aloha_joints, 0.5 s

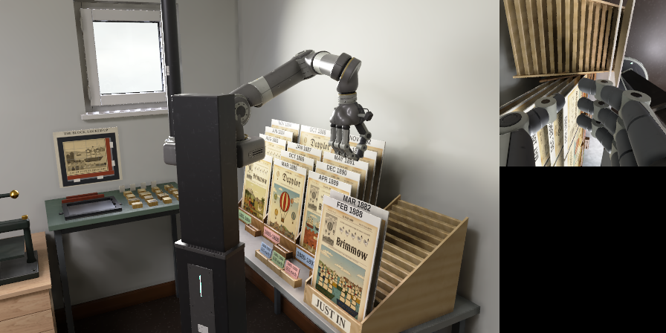R joints 19 67 -99 123 38 107 35, 126 -434 520, 10 -5 -99, -85 51 -11, 18, tips 0 -39 176, 30 2 173, 0 2 173, -30 2 173. Torso joints 990. Base. Camera -1248 -909 820, 82 52 -23, 53 -85 -3
[0.323, 1.178, -1.734, 2.139, 0.660, 1.871, 0.605, 0.12, 0.000, -0.039, 0.176, 0.030, 0.002, 0.173, 0.000, 0.002, 0.173, -0.030, 0.002, 0.173, 0.990, 0.000, 0.000, 0.000]

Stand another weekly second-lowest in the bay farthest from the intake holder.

[0.643, 1.265, -1.557, 2.028, 0.830, 1.772, 0.479, 0.11, 0.000, -0.039, 0.176, 0.030, 0.002, 0.173, 0.000, 0.002, 0.173, -0.030, 0.002, 0.173, 0.991, 0.000, 0.000, 0.000]
